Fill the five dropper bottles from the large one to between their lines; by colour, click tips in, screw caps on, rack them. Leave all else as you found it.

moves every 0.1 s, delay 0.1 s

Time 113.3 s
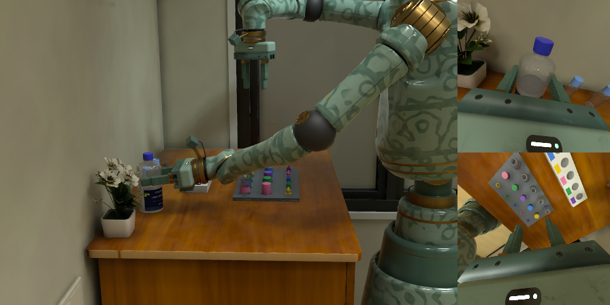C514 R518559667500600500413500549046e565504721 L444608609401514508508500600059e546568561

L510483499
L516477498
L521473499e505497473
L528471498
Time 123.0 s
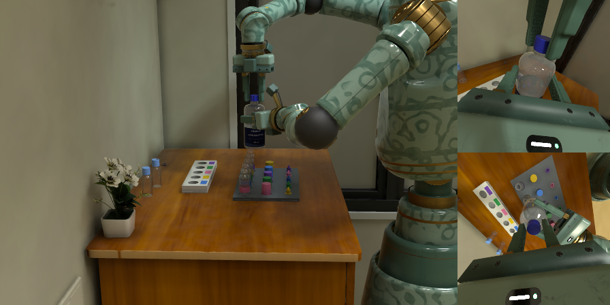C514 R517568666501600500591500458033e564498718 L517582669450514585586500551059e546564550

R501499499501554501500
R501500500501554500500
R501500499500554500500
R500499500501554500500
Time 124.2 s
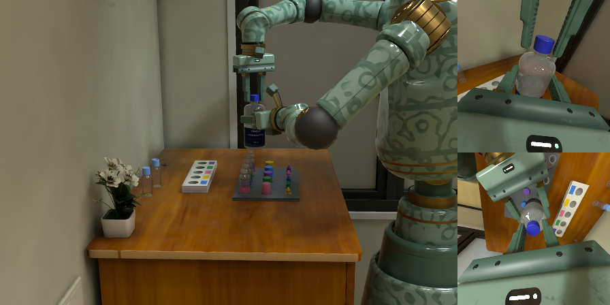C514 R517567666500600500402500482033e564505720 L517582669450514585586500550059e546564550

R501500499500554500500
R500499500501551500500
R501497500500532500500
R501497499500511500500
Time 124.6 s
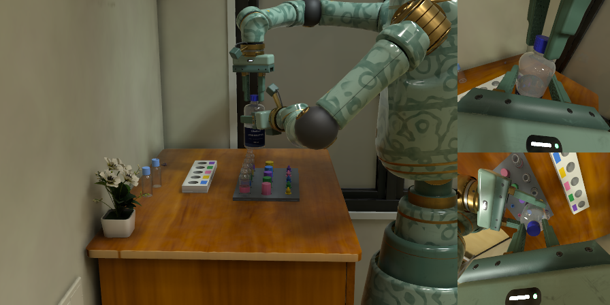C514 R517567666500600500412500548033e564508720 L517582669450514585586500551059e546564550

hold
R500498500500500500500
hold
R501499500500500500485
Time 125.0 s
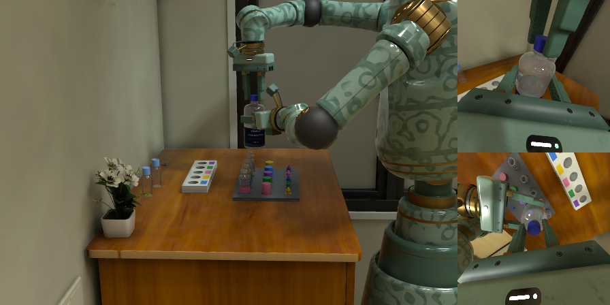C514 R517567666500600500413500550033e564507720 L517582669450514585586500551059e546564550

hold
hold
hold
hold
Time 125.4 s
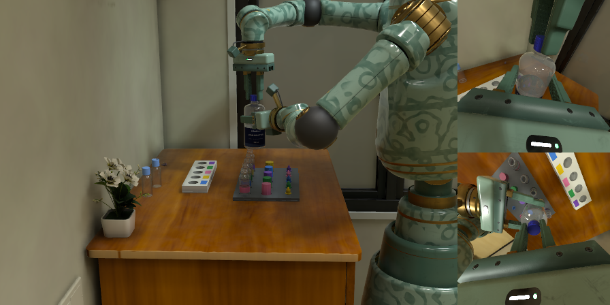C514 R517567666500600500413500549024e564507720 L517582669450514585586500550059e546564550

R501500500500500500490
hold
hold
R501500500500477500500
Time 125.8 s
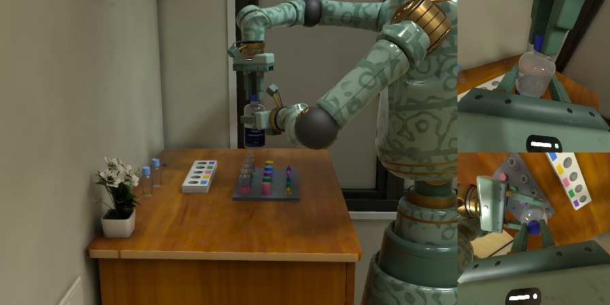C514 R517567666500600500413500549024e564507720 L517582669450514585586501550059e546564550

R501500500500455500500
R501499500500447500500
R500499500499446500500
R500500500499446500500
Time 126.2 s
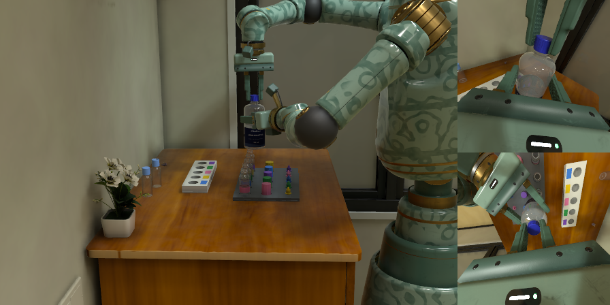C514 R517567666501600500402501479024e564504720 L516582669450514585586500551059e545564550

R500500500499445500500
R501499500499446500500
R500499500499446500500
R500500500499446500500
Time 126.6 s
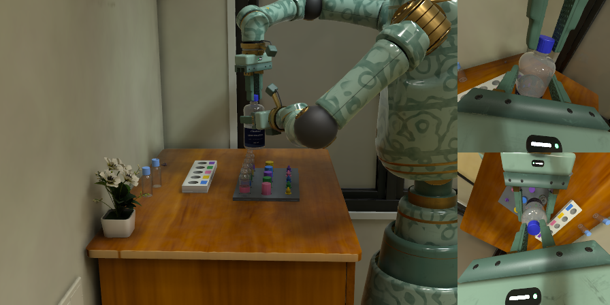C514 R517567666501600500448501414024e564501719 L516582669450515585586500551059e545564550

R500500499499446500500
R500500499499445500500
R500500499499445500500
R500500499499446500500
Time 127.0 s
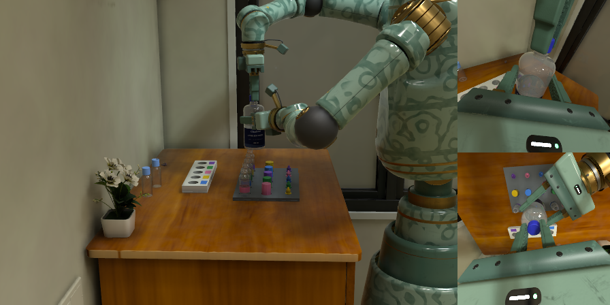C514 R517567666500600501527501404024e564499718 L516582669450515585586499551059e546564550

R501500499499446499500
R501500499499446499500
R500500499499446499500
R500500499499446499500
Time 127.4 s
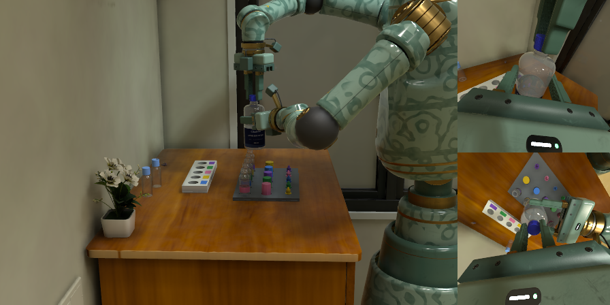C514 R517566666500600500588500453024e565497718 L516582669450514585586499551059e546565550

R501500499499446500500
R501500498500446500500
R501501498500446499500
R501501498500445499500
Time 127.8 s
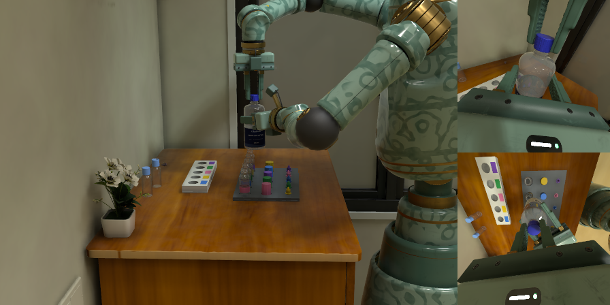C514 R517566666499600500595501531024e565496718 L516582669450514585586499551059e546565550

R501501499500446499500
R502501499500446499500
R502501499500449499500
R502500499500468499500
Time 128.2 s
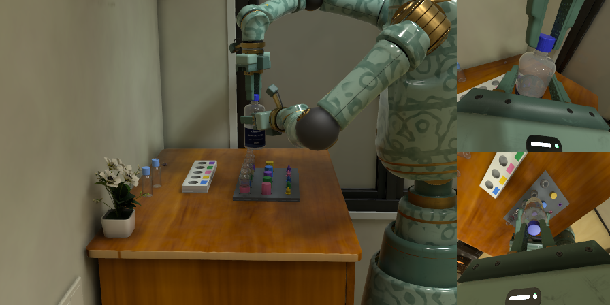C514 R517566666500600500544500590024e565494717 L517582669450514585586500551059e546565550

R501498499500488500500
R501497499
R501497499
R501497499
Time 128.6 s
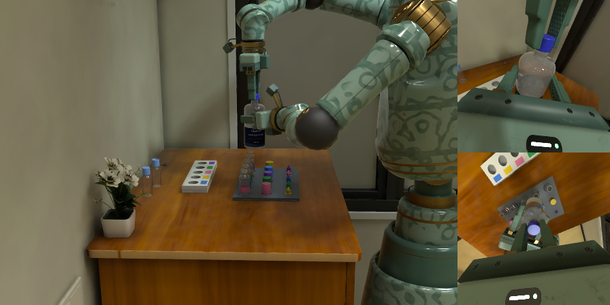C514 R517566666500600500534500594024e565494717 L517582669450513586586500550059e546565550

hold
hold
hold
R501491499
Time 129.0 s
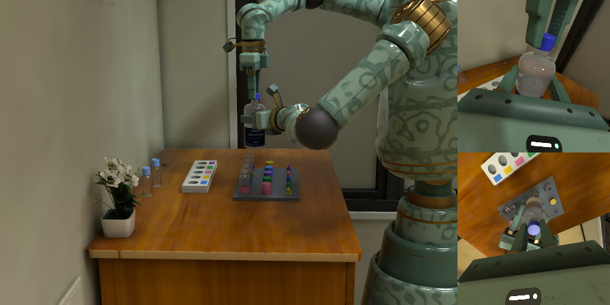C514 R517565666500600500534500594024e565494717 L517582669450513586586500550059e546565550

R501483500
R501481502
R503484508
R506490523
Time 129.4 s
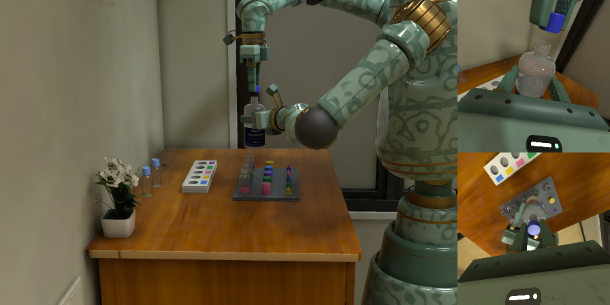C514 R517559667500600500535500594024e566491717 L517582669450514585586500550059e546564550

R510497539 L501499500500500499500
R514500552 L501500502500500498500
R515499555 L502502503501499496500
R512499543 L503504505502498492500
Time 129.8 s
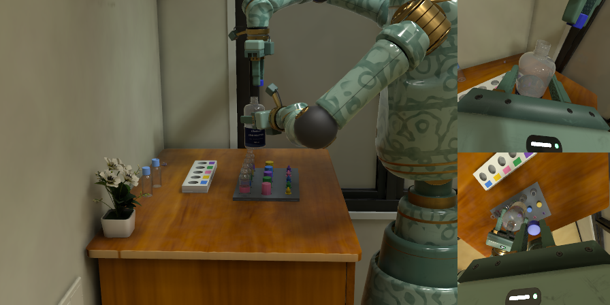C514 R522558684499600500535501594024e574489729 L517582670450515585586498551059e545564551

R508500527 L504506506503498489500
R503500513 L504508508503498486500
L505510510503497484500
R501499500 L506510511503496484500
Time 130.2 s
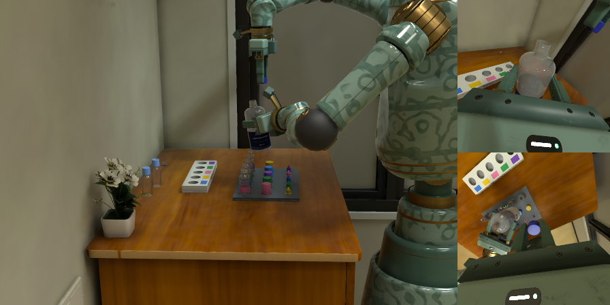C514 R525558695500600500535500594024e581489738 L518586673451522584582478554059e546567555

L507510511503497484500
L506509510504497483500
L506509510504497483500
L506510511503497483500
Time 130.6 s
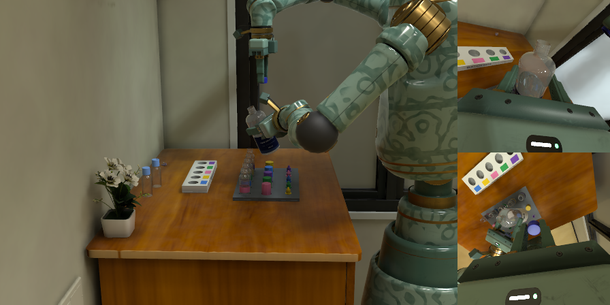C514 R525558695500600500535500594024e581489738 L521591678453530583571456555059e548569560

L506510511503497483500
L507509510503496483500
L507509510504496483500
L507509511504497484500
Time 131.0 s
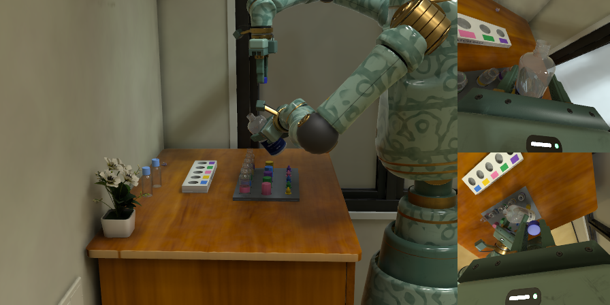C514 R525558695500600500535500594024e581489738 L524596683458538582553437557059e549571565

L506510511503497484500
L506510511503497483500
L507509510504497483500
L507508510504497483500
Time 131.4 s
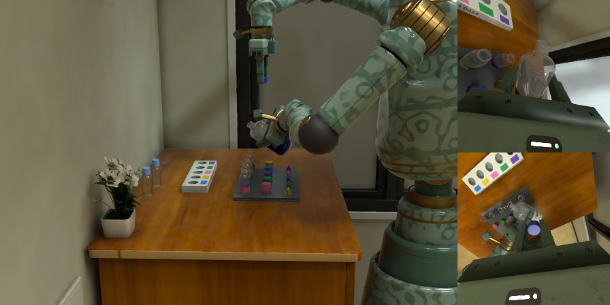C514 R525558695500600500535500594024e581489738 L526600688464544582534424555059e550572570

L507509510503497483500
L506509510503497485500
L506509509503497487500
L505509506502498490500
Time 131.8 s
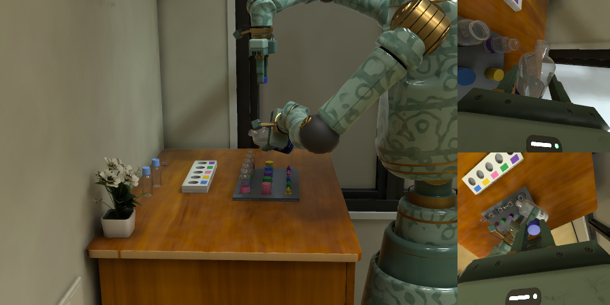C514 R525558695500600500535500594024e581489738 L529605692471548583512416553059e551573575

L503507503501499493500
L501505502
L501503501501500499500
L501501500
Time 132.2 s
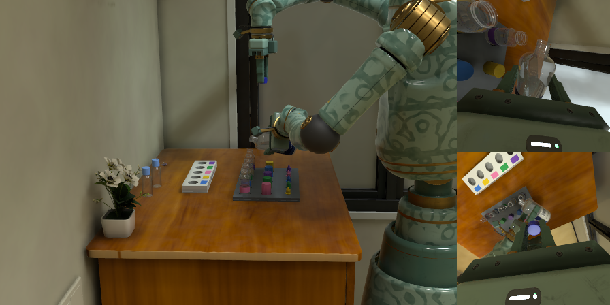C514 R525558695500600500535500594024e581489738 L529607694473549583507415552059e552574576

hold
L500499499
hold
hold
